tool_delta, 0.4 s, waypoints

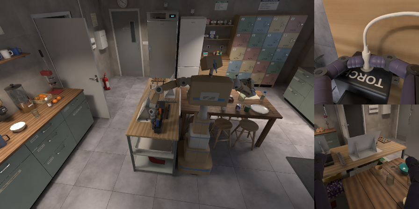R 929 885 1832, -83 7 56, 56 13 82, 126, tips 0 -74 146, 0 74 147. L -69 1292 1294, 4 92 -39, 12 38 92, 5, tips 0 11 128, 0 -10 129. Base. Camera 1324, -1 58 82, 100 2 0

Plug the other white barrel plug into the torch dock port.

R500500500500500500500 L501500501500500500507t500503500i500497500 B500500500
